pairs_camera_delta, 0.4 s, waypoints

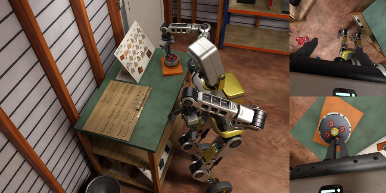R 178 -333 2132, 16 73 66, -73 54 -42, 11. L 197 137 1273, 10 66 75, -24 -71 66, 110. Base. Camera 1527, -10 -66 -75

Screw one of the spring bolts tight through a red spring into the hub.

R: position x=+1 y=+2 z=+1 grip=-4 | L: position x=+0 y=+0 z=+0 | base forward=+0 left=+0 turn_left=+0.0
